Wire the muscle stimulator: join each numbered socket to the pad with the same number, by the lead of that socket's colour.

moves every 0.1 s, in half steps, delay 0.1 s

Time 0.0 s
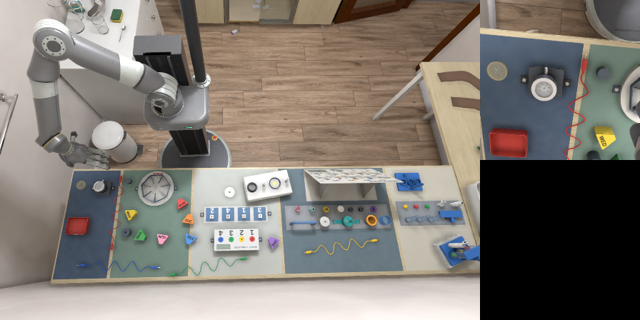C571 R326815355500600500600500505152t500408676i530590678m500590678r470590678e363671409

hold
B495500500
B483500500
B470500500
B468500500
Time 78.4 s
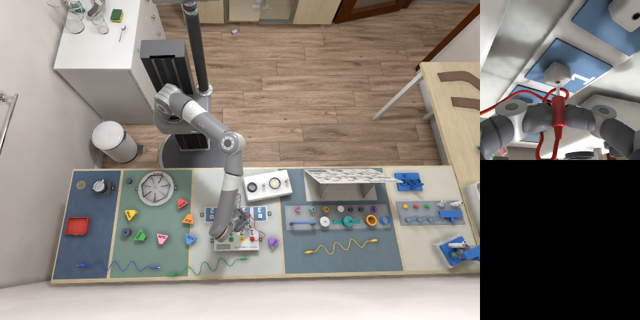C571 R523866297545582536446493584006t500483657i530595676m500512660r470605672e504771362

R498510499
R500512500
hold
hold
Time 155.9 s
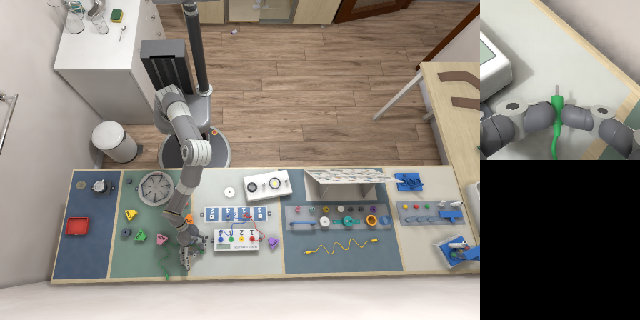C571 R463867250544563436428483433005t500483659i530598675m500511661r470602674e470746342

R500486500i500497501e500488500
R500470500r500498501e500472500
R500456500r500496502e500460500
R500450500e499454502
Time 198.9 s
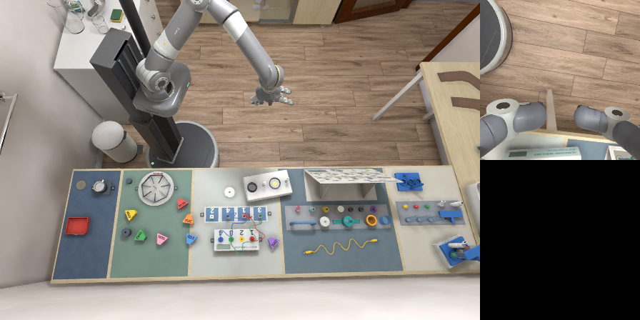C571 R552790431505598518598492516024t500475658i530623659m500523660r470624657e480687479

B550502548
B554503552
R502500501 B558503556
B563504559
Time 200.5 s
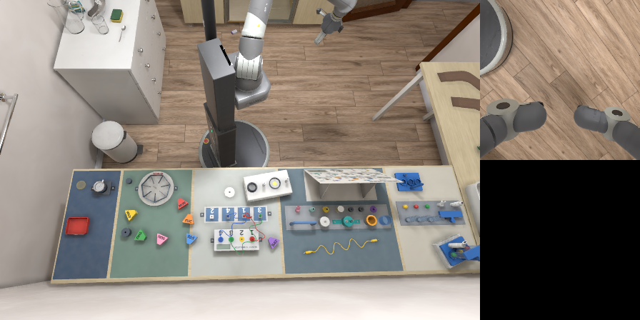C571 R632790541491598517562493578024t500475658i530623659m500523660r470624657e547687529

B554503547
B550503543
B544503539
B539502534
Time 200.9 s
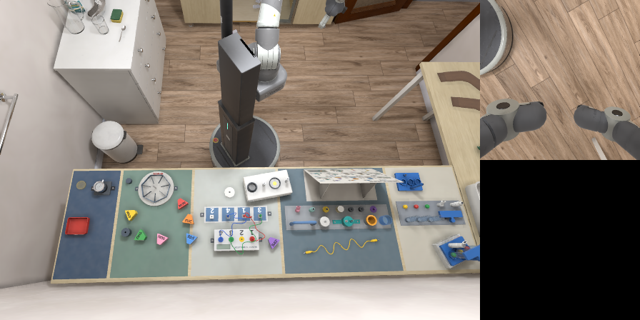C571 R637790569489598515550493586024t500475658i530623659m500523660r470624657e555687544

B533502527
R501498496 B526501523
B520501516
R501498496 B513501510
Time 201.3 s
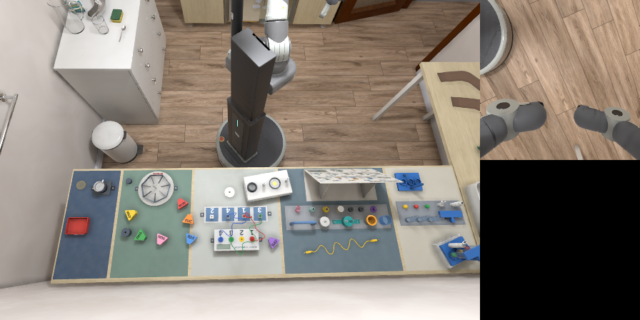C571 R639790585487598514543493590024t500475658i530623659m500523660r470624657e558687552

B507501506
B502501501
B501501498
B503501493
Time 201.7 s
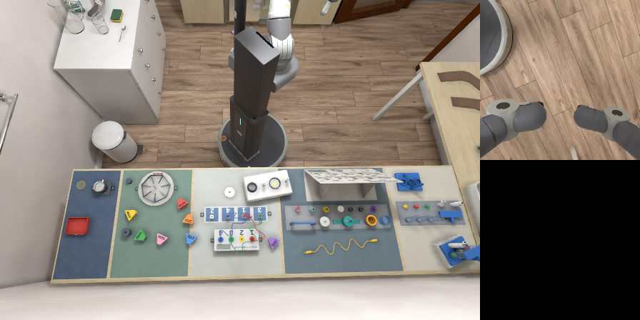C571 R640790587487598514542493591024t500475658i530623659m500523660r470624657e560687553

B505501488
B507501481
B509501475
R501500498 B511501470
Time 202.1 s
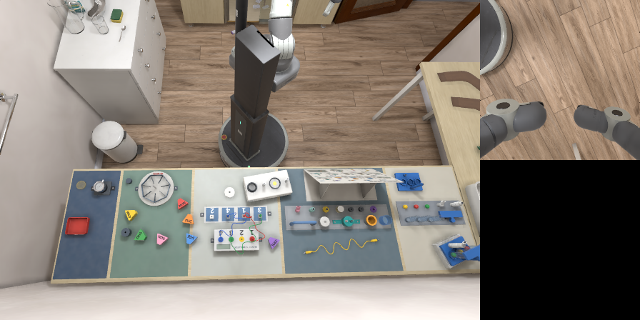C571 R647790585488598515545492589024t500475658i530623659m500523660r470624657e566687555

B512501465
B514500460
B516500455
B517500451
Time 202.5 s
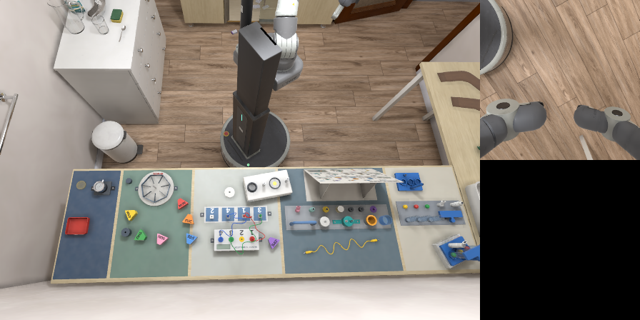C571 R662790578490598516554492584024t500475658i530623659m500523660r470624657e579687556

R503500500 B518500446
B520499441
B522499436
B523499432
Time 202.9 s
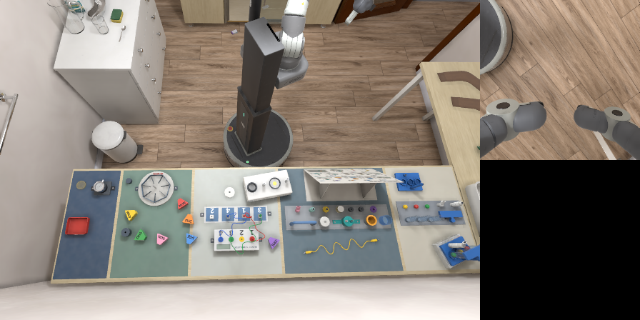C571 R683790565492598517566492575024t500475658i530623659m500523660r470624657e599687555

R501500498 B524499429
B526498425
B527498421
B528498419
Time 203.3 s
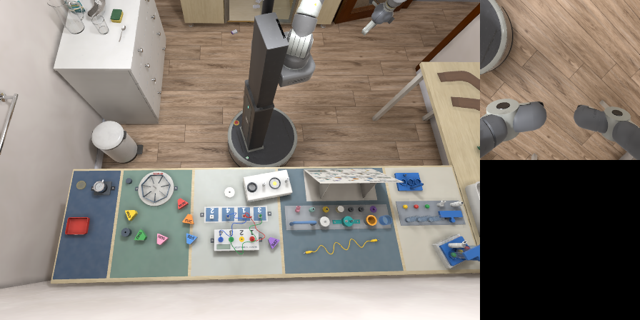C571 R707790544495598518579492561024t500475658i530623659m500523660r470624657e623687550

B529497417
B530497414
B530497414
B531496414
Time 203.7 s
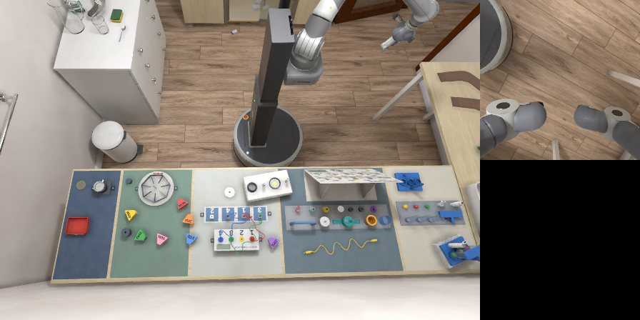C571 R730790512500598519591493541024t500475658i530623659m500523660r470624657e650687537

B532496412
R500500497 B533496413
B533496414
B533496414
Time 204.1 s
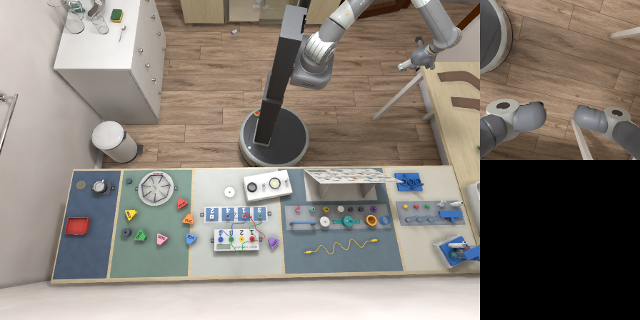C571 R747790466505598518599493513024t500475658i530623659m500523660r470624657e676687516

B533496414
B533496414
B533496416
B533496417
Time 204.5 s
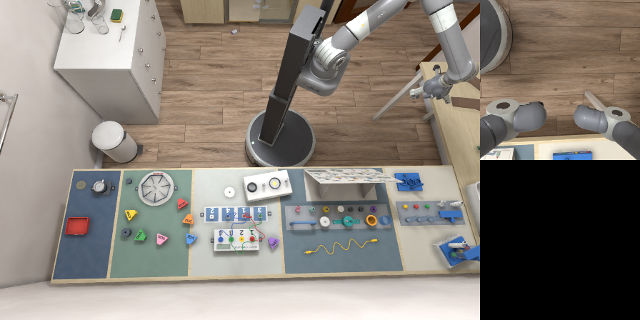C571 R750790427509598517599493489024t500475658i530623659m500523660r470624657e695687489

B533496417
B533496418
B532496419
B531496420
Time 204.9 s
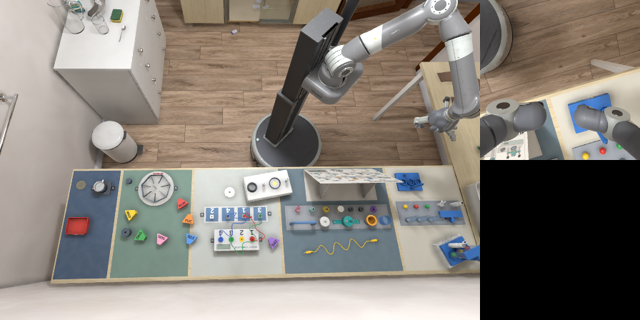C571 R744790383513598514593493464024t500475658i530623659m500523660r470624657e707687458

B531496422
B530497424
B529497426
B528497427
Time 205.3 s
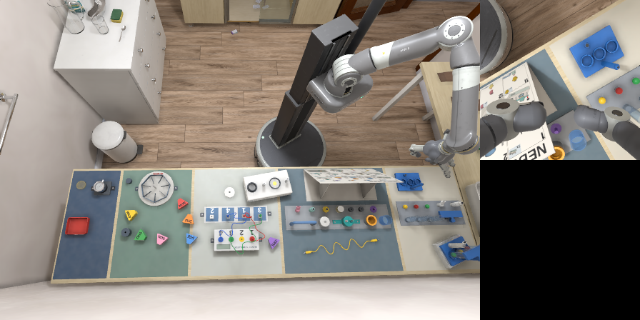C571 R727790345516598510581493442024t500475658i530623659m500523660r470624657e710687427

B528497429
B527497433
B526497437
B524497440
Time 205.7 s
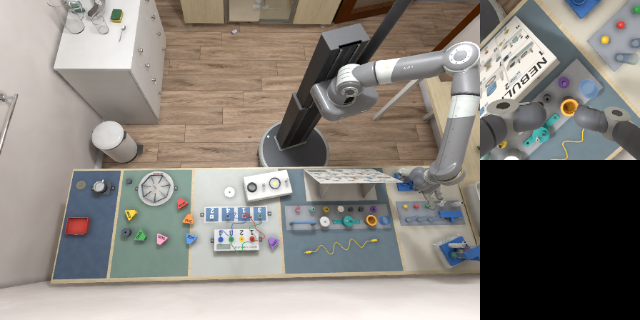C571 R704790315518598506566493425024t500475658i530623659m500523660r470624657e705687399

B523497444
B522498447
R502500501 B521498451
B519498454
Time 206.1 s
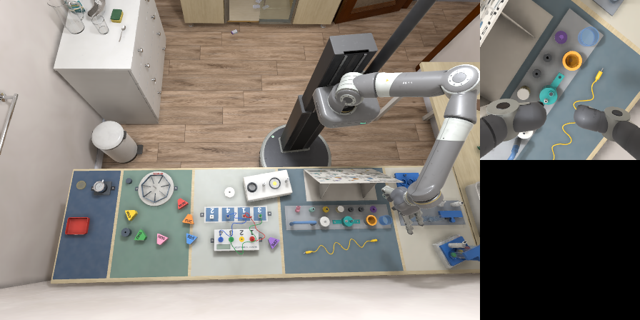C571 R680790294519598502550492414024t500475658i530623659m500523660r470624657e698687377

B518498457
B516498461
B515498465
B513498468
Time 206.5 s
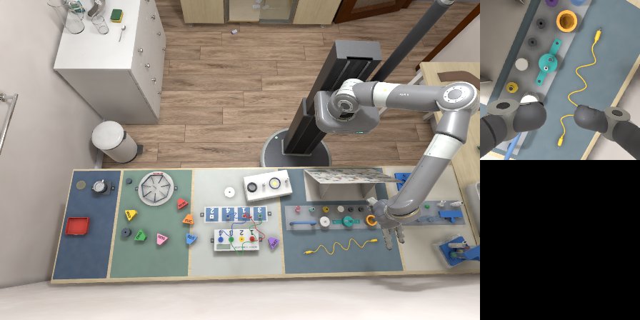C571 R660790282519598500538492408024t500475658i530623659m500523660r470624657e689687362

B512499472
B510499476
R502498501 B508499478
B507499481
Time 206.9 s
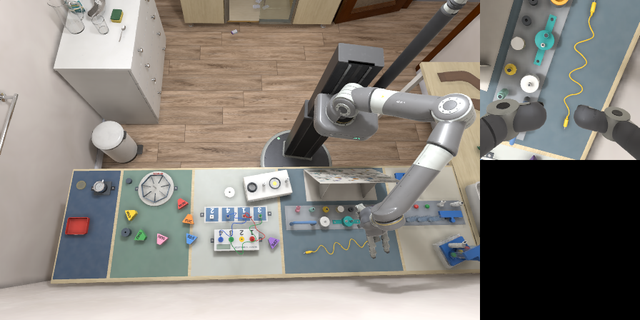C571 R647790276519598498529492405024t500475658i530623659m500523660r470624657e684687354

R502498501 B505499485
B503499490
R502500501
hold
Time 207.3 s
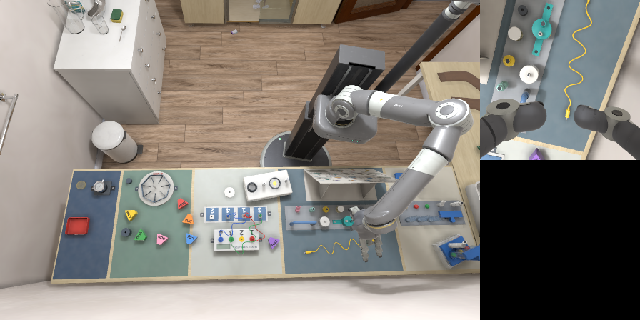C571 R641790273519598497526492404024t500475658i530623659m500523660r470624657e681686351

hold
hold
hold
hold
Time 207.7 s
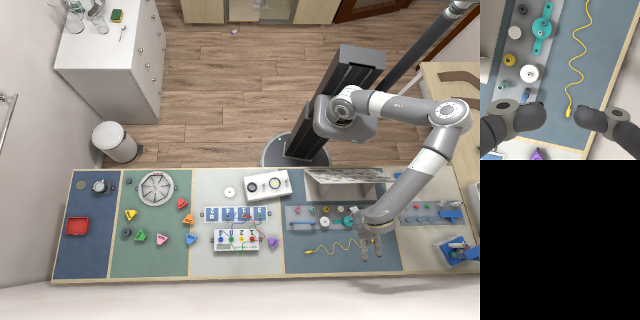C571 R641790274519598497526492404024t500475658i530623659m500523660r470624657e681687351

hold
hold
R515518496501500496500 B500500500
R532538489501498491500
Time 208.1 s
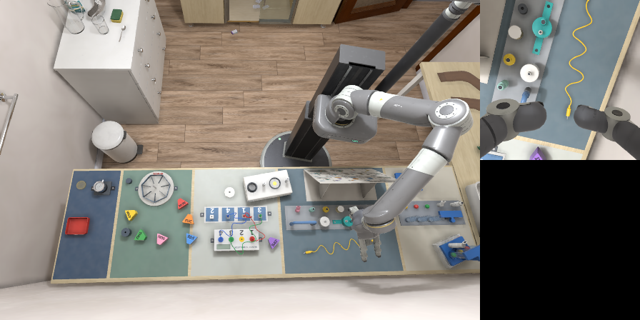C571 R641790273519598497525492404024t500475658i530623659m500523660r470624657e681687350

R549556483502496487500
R560564481504496481500e499534463
R567566478503496475500e494540457
R569566475502494472500e486540454
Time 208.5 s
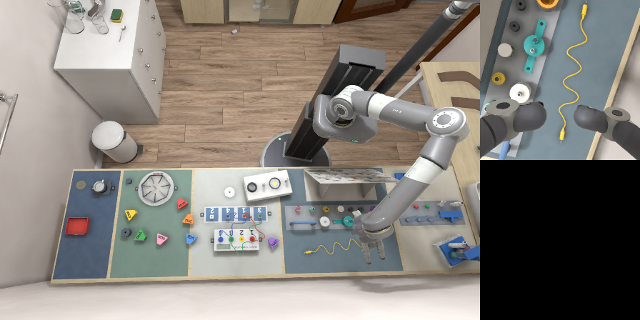C571 R653803270531595501527492404024t500475658i530623659m500523660r470624657e681694342

R567566478503494471500e478544451
R564568479505494469500e473550447
R558572480505494469500e467556443
R551578482503494468500e464564440
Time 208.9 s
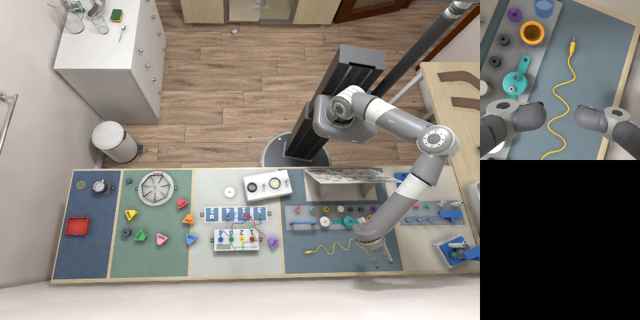C571 R668817265550586506530489405024t500475658i530623659m500523660r470624657e675706330

R545582485503492468500e461576441
R542586485505492469500e457586443
R542586485506494470500e455594446
R544588487506494470500e454600453
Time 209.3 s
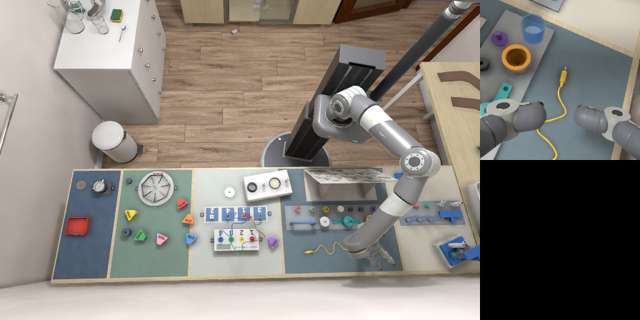C571 R679835262568572513533486407024t500475658i530623659m500523660r470624657e666724318

R544590487504494473500e459606461
R539590486503496475500e460612470
R529582491501496481500e468604480
R518572495502498487500
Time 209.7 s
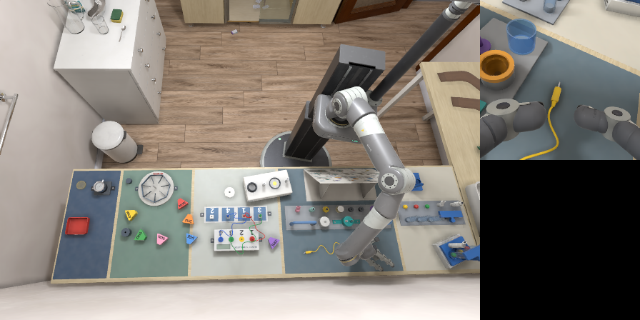C571 R688854259579558520535484408024t500475658i530623659m500523660r470624657e658748311

R510556497500500493500
R503542500
R500520500
R499506502
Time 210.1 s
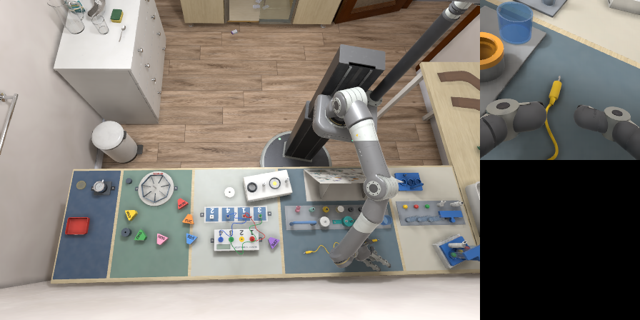C571 R690865259582554521535483408024t500475658i530623659m500523660r470624657e655758310

hold
R500500500500500500500
hold
hold
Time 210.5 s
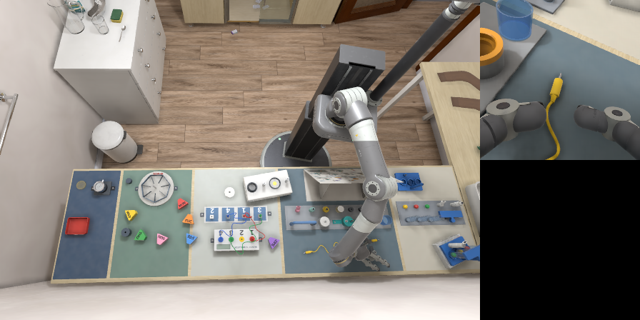C571 R690865258582554521535483408024t500475658i530623659m500523660r470624657e655758310

R530506509
R562516516
R563524518
R542526513e528516510
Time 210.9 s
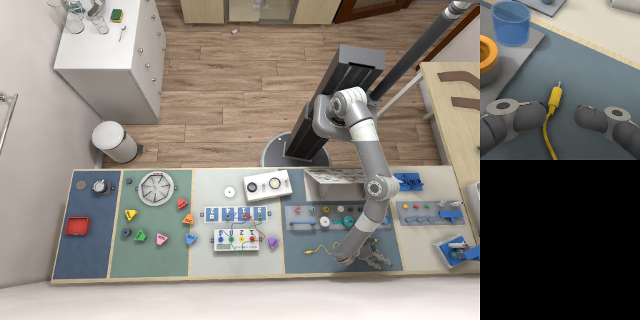C571 R700868261582554521535483408024t500475658i530623659m500523660r470624657e660759312

R521524508e514520505
R513524506e506524502
R506520502
R503518500
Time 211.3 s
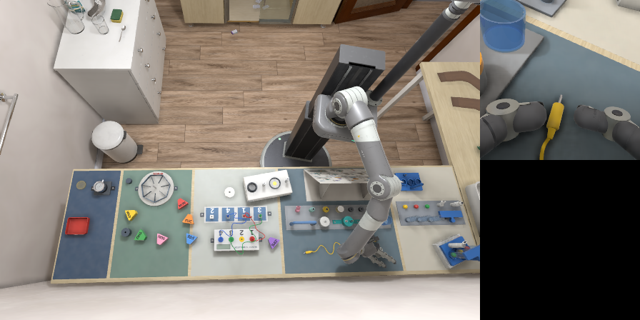C571 R703873262582554521535483408024t500475658i530623659m500523660r470624657e662763313

R500514500
R500510500
hold
hold
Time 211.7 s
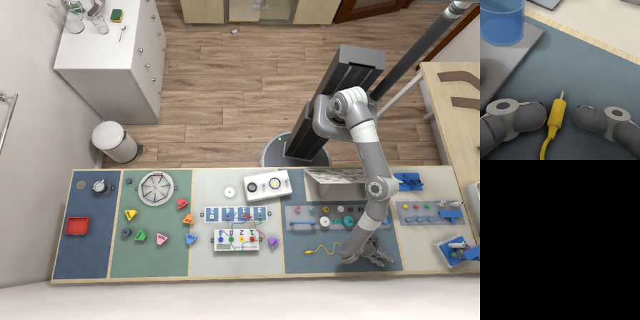C571 R703875262582554521535483408024t500475658i530623659m500523660r470624657e661765313

Rt500505500i500502498m500495500
hold
Rm500495500
Rt500504500m500495500
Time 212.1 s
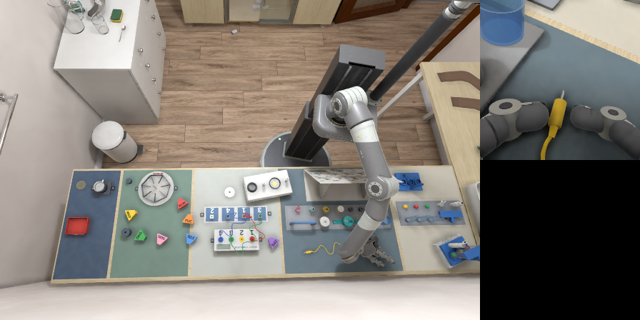C571 R703875262581554521535484408017t500478658i530622659m500518660r470624657e662765313

Rt500504500m500495500
Rt500504499m500495500
Rt500505499m500495500
Rm500495500
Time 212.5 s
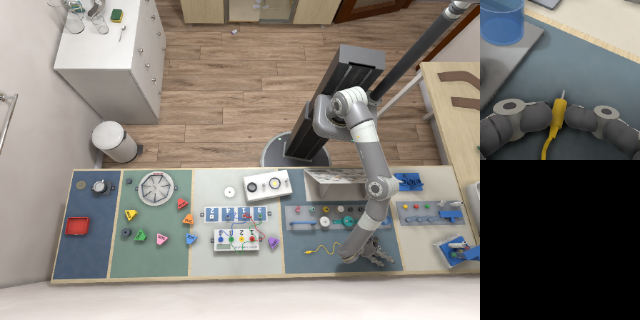C571 R703875262582554521535483408008t500482658i530622660m500513660r470624657e662765313

Rt500499500m500499500
Rt500505496i500501499m500490493r500498502
Rt500512492i500497502m500480485r500496504
Rt500517489i500494505m500473480r500493506
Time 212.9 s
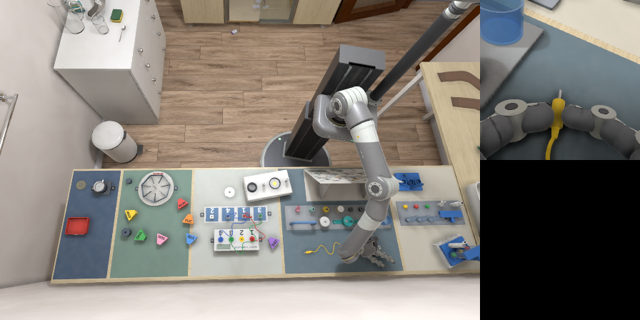C571 R703875262582554521535483408006t500483657i530620662m500511660r470623658e662765313

R499496502i500493506r500492506
R499486502t500518489i500495504m500472480r500492506
R500468500t500517490i500495504m500473482r500492506
R500454500t500514492i500494504m500478485r500492505
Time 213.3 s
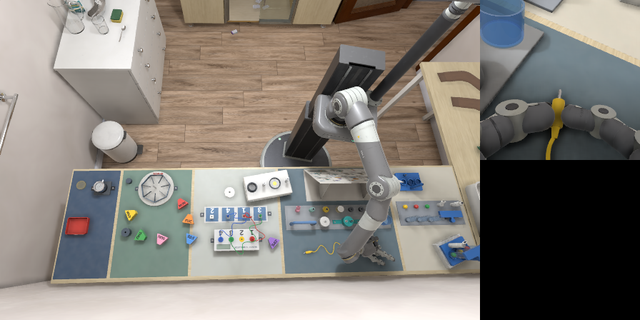C571 R703872262582554520535483408005t500483658i530611668m500511661r470613666e662761313

R500460500t500510494i500494504m500483489r500492505
R500480500t500508495m500485491r500492505
Rr500492505
R500500500i500500499r500492504
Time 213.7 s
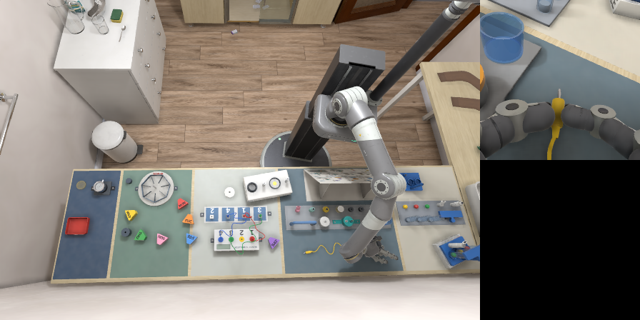C571 R703867262582554520535483408005t500483658i530606672m500511661r470603672e663756312

Ri500501499r500491504
R496482499502504501500i500499500r500493503
R490452500501514506500i500495503r500496502
R480426498500524510500t500509495m500484490e534402514
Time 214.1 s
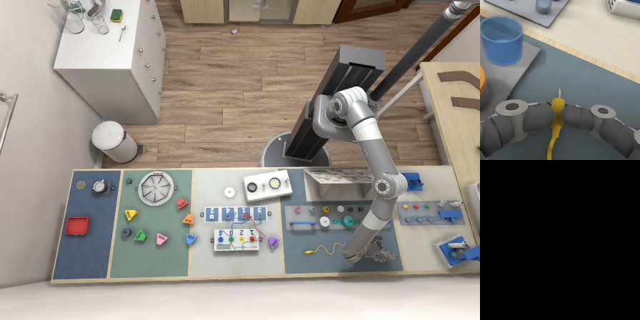C571 R702862262582555517530484406005t500483658i530604672m500511661r470595676e664750313

R466414496502530511500i500496502m500484489e537394524
R457418492505534513500t500511494m500481487
R452426491510534514500t500513492m500479485
R451434493511534512500t500515491i500498501m500476483
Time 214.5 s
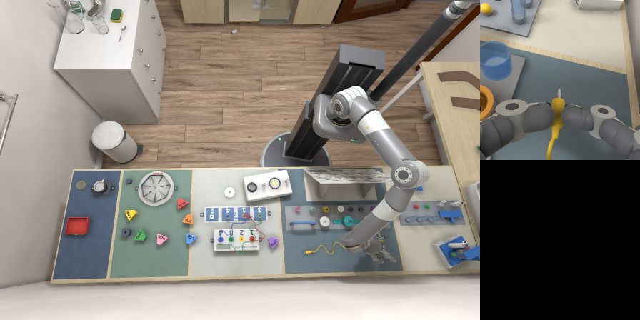C571 R693845260578563498507489401005t500483658i530600674m500511661r470594676e671727319

R451440493511534512500t500516490m500474480
R451444493514532512500t500518489i500498501m500471478
R452448491516532511500e521456529
R451452493516534511500i500499500
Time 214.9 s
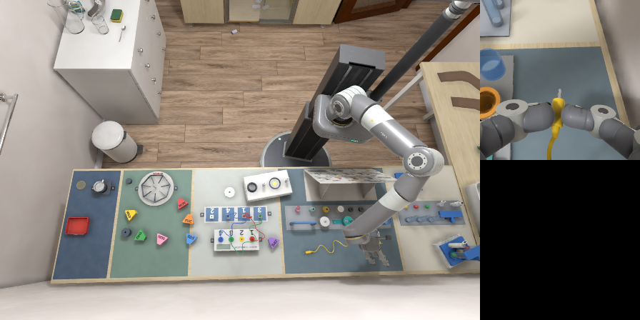C571 R682832258570570486481498402005t500483658i530598675m500511661r470594676e675714325

R451454493515534510500i500499500
R450456494516532509500t500518488i500498500
R450460494517532507500i500497501
R449462493518534505500
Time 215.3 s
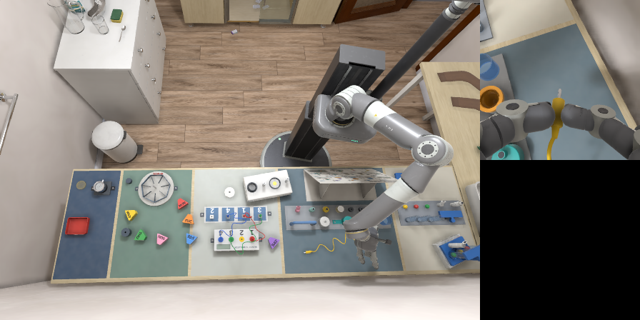C571 R671823257560577478457508410005t500483658i530595676m500511661r470594676e677706331

R450464494518534505500e510484517
R449464493518532505500e510488514
R450466494518532503500e506490509
R447468495518534503500
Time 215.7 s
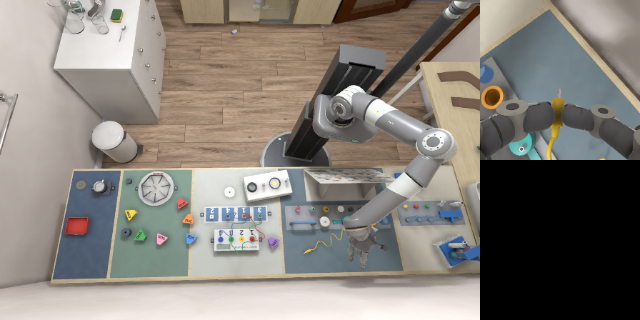C571 R660815255551582475435518426005t500483658i530594676m500511661r470594676e678703334

R446470497519534501500
R446470497517534500500
R445472495517534500500
R445474495517534500500
